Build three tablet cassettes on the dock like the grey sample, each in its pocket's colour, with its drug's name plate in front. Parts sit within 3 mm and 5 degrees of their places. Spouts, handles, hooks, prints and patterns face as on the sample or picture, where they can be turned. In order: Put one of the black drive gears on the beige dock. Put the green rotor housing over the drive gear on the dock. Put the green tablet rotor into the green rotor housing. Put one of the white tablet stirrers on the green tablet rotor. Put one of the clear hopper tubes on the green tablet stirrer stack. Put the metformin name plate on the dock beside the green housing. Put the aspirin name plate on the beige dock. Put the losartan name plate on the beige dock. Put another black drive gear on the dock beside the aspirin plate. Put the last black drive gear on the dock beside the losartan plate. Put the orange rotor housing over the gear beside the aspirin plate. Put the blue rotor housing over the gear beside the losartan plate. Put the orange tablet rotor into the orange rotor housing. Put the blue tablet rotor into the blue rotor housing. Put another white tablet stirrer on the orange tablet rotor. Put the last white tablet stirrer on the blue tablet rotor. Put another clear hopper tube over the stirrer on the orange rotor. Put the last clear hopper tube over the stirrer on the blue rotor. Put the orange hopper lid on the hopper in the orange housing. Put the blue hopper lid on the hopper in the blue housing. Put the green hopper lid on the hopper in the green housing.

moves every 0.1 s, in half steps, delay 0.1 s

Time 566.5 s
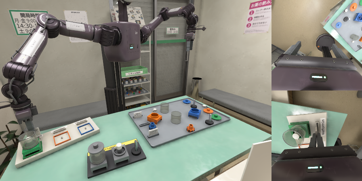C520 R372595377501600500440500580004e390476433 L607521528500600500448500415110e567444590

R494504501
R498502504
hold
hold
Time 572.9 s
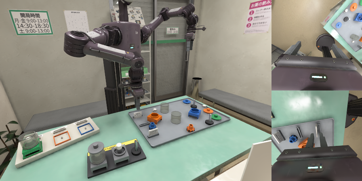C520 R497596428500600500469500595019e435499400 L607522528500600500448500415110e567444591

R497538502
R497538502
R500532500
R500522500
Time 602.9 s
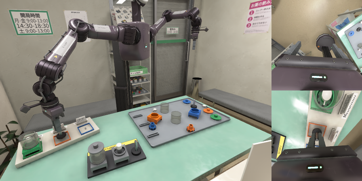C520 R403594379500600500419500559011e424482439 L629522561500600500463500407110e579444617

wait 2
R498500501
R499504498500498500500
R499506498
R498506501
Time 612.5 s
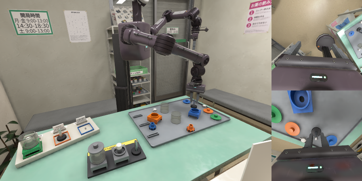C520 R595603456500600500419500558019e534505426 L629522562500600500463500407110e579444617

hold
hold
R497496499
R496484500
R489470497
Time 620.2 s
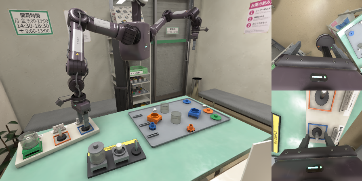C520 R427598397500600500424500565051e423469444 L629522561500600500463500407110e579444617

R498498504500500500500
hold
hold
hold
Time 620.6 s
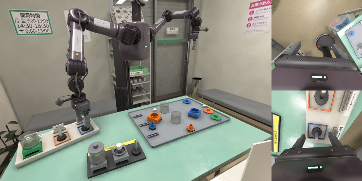C520 R427598397500600500424500565082e423469445 L629522562500600500463500407110e579444617

R499494503
R499482503
R499462503
R500434504
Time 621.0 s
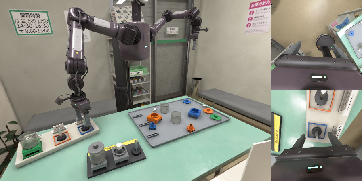C520 R427595397500600500424500565082e423468445 L629522561500600500463500407110e579444617

R514420508
R542426513
R570450518502498499500e502476520
R589486523
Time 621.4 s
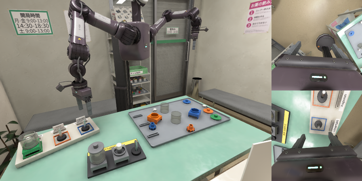C520 R433580399500600500424500565082e424458452 L629522562500600500463500407110e579444617

R596512524
R599520524
R599520524
R600520526
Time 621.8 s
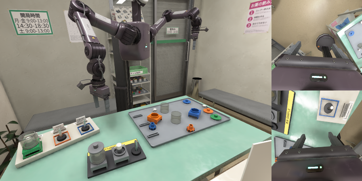C520 R457583404500600500424500565082e425460447 L629522561500600500463500407110e579444617

R598520527e515534453
R600518526e519540448
R600518526e528540440
R597520525e540542436
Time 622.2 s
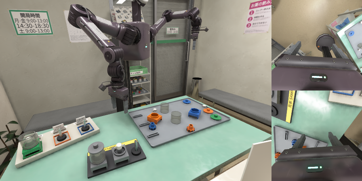C520 R480587409500600500424500565082e430468435 L629521562500600500463500407110e579444617

R597520525e546546435
R599518524
R599518524500498500500
R597520525
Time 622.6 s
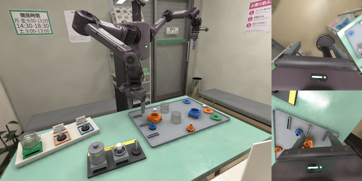C520 R499591414500600500424500565082e438476425 L629521561500600500463500407110e579444617

R591518527
R579514522
R560510517
R536506512
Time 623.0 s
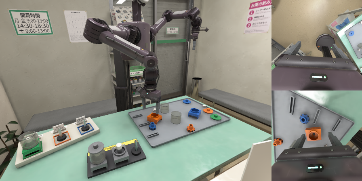C520 R518595418500600501423500564082e453486413 L629522561500600500463500407110e579444617

R519504510
R507500505
hold
hold
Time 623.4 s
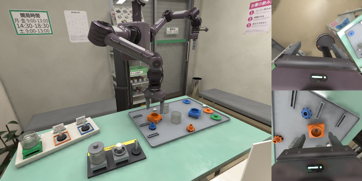C520 R522596419500600500423500564082e459489411 L629522562500600500463500407110e579444617

hold
hold
R498500501
R497500499
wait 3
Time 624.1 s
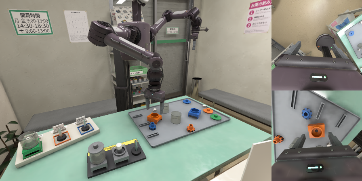C520 R522596419500600500423500564082e459489411 L629522562500600500463500407110e579444617

R498508504
R498518504
R498532504
R497540502
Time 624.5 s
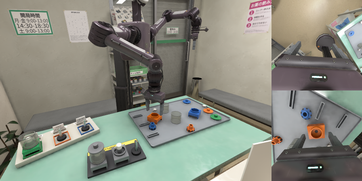C520 R522599419500600500423500564082e459490411 L629522562500600500463500407110e579444617

R498538501
R501530502
R499520503
R498510501
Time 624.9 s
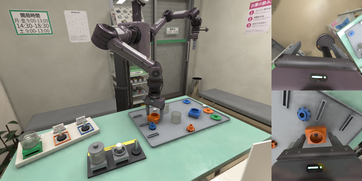C520 R522607419500600501423500564082e463492410 L629522562500600500463500407110e579444617

hold
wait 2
R499498503500500500478
hold
hold
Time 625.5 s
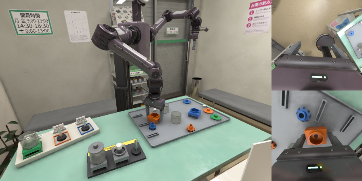C520 R522608419500600501423500564082e464493410 L629522562500600500463500407110e579444617

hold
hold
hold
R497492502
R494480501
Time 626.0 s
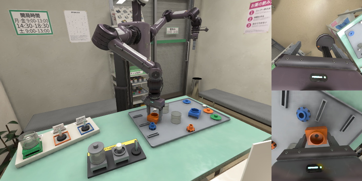C520 R522608419500600501423500564068e463493410 L629522562500600500463500407110e579444617

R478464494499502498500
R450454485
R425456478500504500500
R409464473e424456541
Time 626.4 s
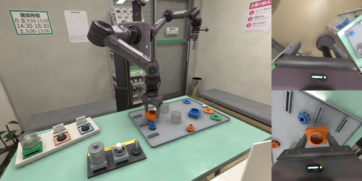C520 R517601418501600500424500565068e456488412 L629522562500600500463500407110e579444617

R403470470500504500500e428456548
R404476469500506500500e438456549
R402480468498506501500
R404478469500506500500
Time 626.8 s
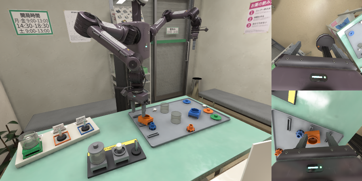C520 R496595411500600500426500568060e440477423 L629521562500600500463500407110e579444617

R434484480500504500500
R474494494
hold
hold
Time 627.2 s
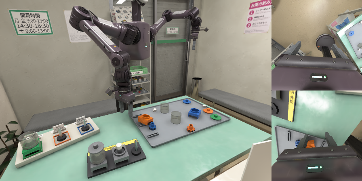C520 R482592406501600500428501570060e434470430 L629521562500600500463500407110e579444617

R510498506498500501518
R522500510496498505500
R545500518491498508500
R566502527489496509500
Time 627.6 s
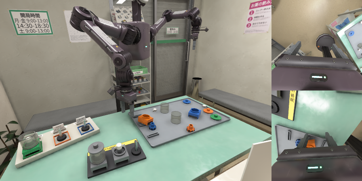C520 R485592407499600499428500569060e435471429 L629522562500600500463500407110e579444617

R580502531487494510500
R581504530486496512500
R569508525488496511500
R553510520491498508500
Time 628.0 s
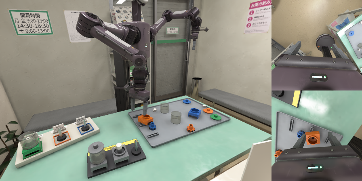C520 R501593413491599489426501567078e447481417 L629522562500600500463500407110e579444617

R531512514493500504500
R514512508
hold
hold
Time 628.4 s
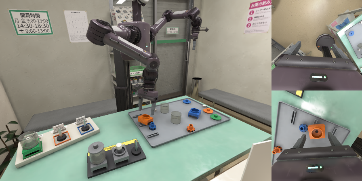C520 R510596416488598484425501566078e457488412 L629522562500600500463500407110e579444617

R498500501
hold
hold
hold
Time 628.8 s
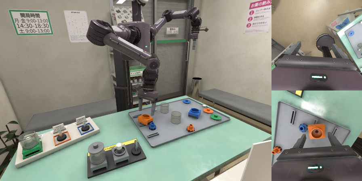C520 R510596415488598484425501566078e458488412 L629522562500600500463500407110e579444617

R497512502499498503500
R495528503
R493540499
R493540495501500502500
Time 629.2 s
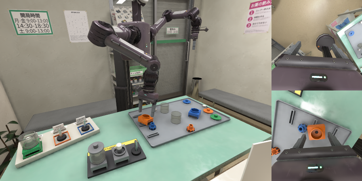C520 R509599416486598484424500565078e459490411 L629522562500600500463500407110e579444617

R494530497
R497518499
R498508501
hold
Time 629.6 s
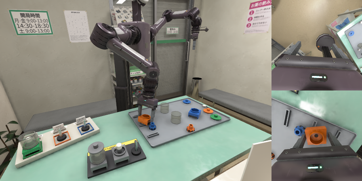C520 R508607414485598484424499565078e462492410 L629522561500600500463500407110e579444617

hold
hold
R498498501499500498482
hold
hold
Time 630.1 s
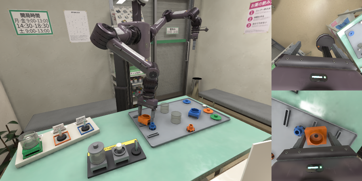C520 R508607414486598484424500565078e462492410 L629522562500600500463500407110e579444617

hold
R499498503
hold
R499496503
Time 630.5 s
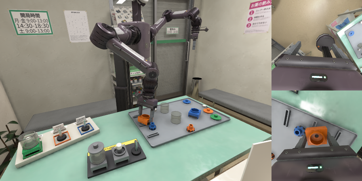C520 R508607414486598484424500565068e462492410 L629522562500600500463500407110e579444617

R499486503
R498474501
R498468501503500498500
R491466500506500494500
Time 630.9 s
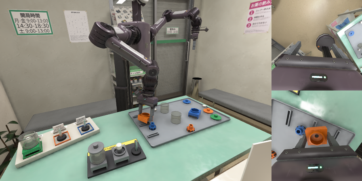C520 R508602414487598485424500565068e459489411 L629522562500600500463500407110e579444617

R471454493508502493500
R448444486509504492500e424448541
R426450480508504491500e417442556
R413462476508504491500e420442566
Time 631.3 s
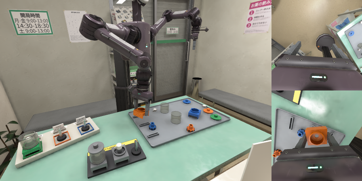C520 R500593412492599491426500567068e449482416 L629522562500600500463500407110e579444617

R406470473507506492500e435448567
R407478470507506492500e449454564
R407484470508506493500e460464555
R405486471508506493500
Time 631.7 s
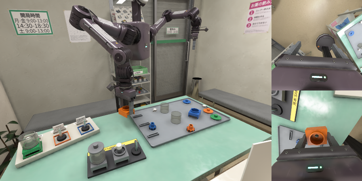C520 R480588406498600497428500570068e433469431 L629522562500600500463500407110e579444617

R403486470504506495500
R400488469502506499500
R403486470500508500500
R403486470498508501500
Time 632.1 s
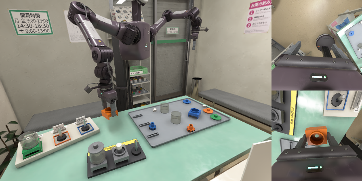C520 R459585398500600500432500573068e428463441 L629522562500600500463500407110e579443617

R402488468498506501500e492494518
R402488468500506500500e494500510
R403486470500506500500e498500504
R403486470498506501500
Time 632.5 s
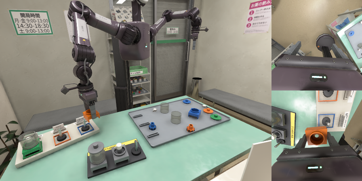C520 R437582391500600500436500577068e426461445 L629521562500600500463500407110e579444617

R402488468498506501500
R403490470501506502500
R404496469
R413508471498502501500
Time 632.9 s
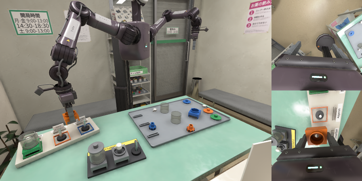C520 R413580383500600500439500579068e427463442 L629522562500600500463500407110e579444617

R436530481
R465544490
R486536496
R497520502
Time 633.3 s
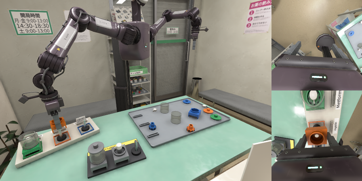C520 R404588379500600500439500579068e428471437 L629521561500600500463500407110e579444617

R498510505
hold
R499500503
hold
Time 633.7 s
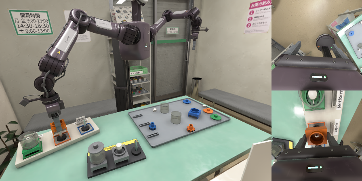C520 R404590380500600499439500580068e428472437 L629522562500600500463500407110e579444617

hold
hold
hold
hold
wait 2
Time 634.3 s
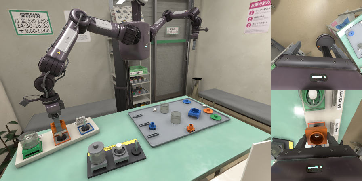C520 R404590380500600499439500580068e428472437 L629522562500600500463500407110e579444617

hold
R499500503
R499504503502502499500
R499508503
R499510503
R499508503
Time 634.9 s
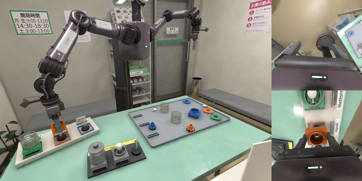C520 R404592380500600500440500580068e428473436 L629522562500600500463500407110e579444617

R499508503
R499508503
R499508503
R499508503
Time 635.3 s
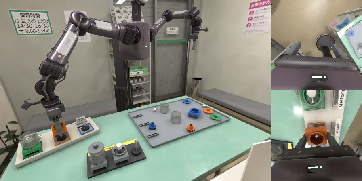C520 R404594380500600500440500580068e428475435 L629522562500600500463500407110e579444617

R499508503
R499508503
R499508503
R498508501
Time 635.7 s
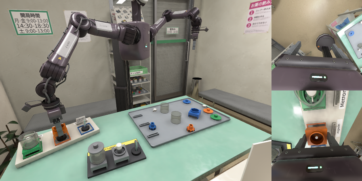C520 R404596380500600500440500580068e428476435 L629522562500600500463500407110e579444617

R498508501
R499508503
R499508503
R499508503
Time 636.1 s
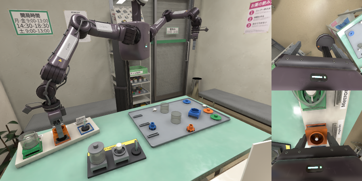C520 R404599380500600500440500580068e428479434 L629522562500600500463500407110e579444617

R499508503
R499508503
R499508503
R499508503
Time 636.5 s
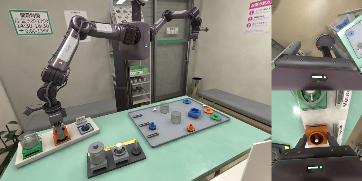C520 R404601380500600500440500580068e429480433 L629522562500600500463500407110e579444617

R498510504
R499510503
R499508503
R499506503
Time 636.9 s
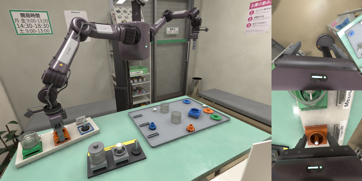C520 R404603380500600500440500580068e429482433 L629522561500600500463500407110e579444617

R499498503
hold
hold
hold
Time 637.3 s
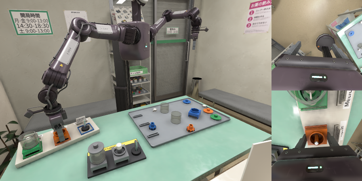C520 R404603380500600500440500580068e429482433 L629522561500600500463500407110e579444617

hold
hold
R499498503500500500510
hold
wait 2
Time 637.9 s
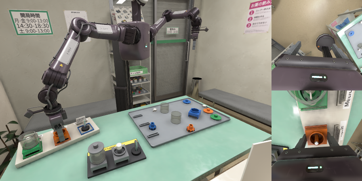C520 R404603380500600500440500580077e429482433 L629522562500600500463500407110e579444617

R499496503
R498484501
R499468503497500499500
R503442505
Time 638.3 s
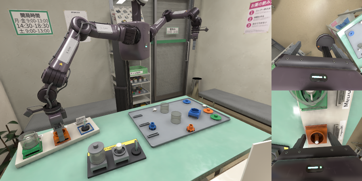C520 R404601379500600500440500580078e429481433 L629522561500600500463500407110e579444617

R511418507
R540418514500498500500
R569434521
R589464528502496499500
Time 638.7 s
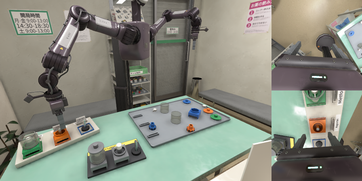C520 R410585381500600499439501580078e427468439 L629521562500600500463500407110e579444617

R599490529502496499500
R602504530499496498500e495492512
R602508530499494498500e495500507
R603508531500494500500
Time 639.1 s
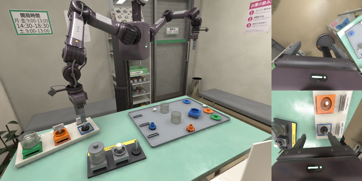C520 R435583388500600499436501577078e427461443 L629522561500600500463500407110e579443617

R603506531502494499500
R603506531502496499500
R605508530500496500500
R602508530500494500500e510520473
